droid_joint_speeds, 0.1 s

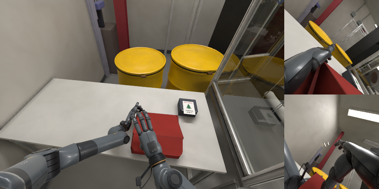R joints -14 29 -51 130 97 25 -94, 408 58 249, 76 41 -49, 43 24 87, 96, tips 17 -37 106, 32 130 106, 6 131 107, -20 130 104. L joints 24 31 -64 71 71 28 64, 609 52 96, 34 -94 -9, -94 -35 6, 0, tips 67 -95 79, 27 -81 104, 6 -85 111, -16 -79 105. Torso joints 812. Base. Head 7 46. Camera 130 10 768, 69 8 -72, 12 -99 0

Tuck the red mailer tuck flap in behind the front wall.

[0.00, 0.00, -0.11, -0.11, -0.47, 0.08, 0.47, 0.00, 0.000, 0.000, 0.000, 0.000, 0.000, 0.000, 0.000, 0.000, 0.000, 0.000, 0.000, 0.000, 0.00, 0.00, 0.00, 0.00, 0.00, 0.00, 0.00, 1.00, 0.000, 0.000, 0.000, 0.000, 0.000, 0.000, 0.000, 0.000, 0.000, 0.000, 0.000, 0.000, 0.000, 0.000, 0.000, 0.00, 0.00, 0.00]
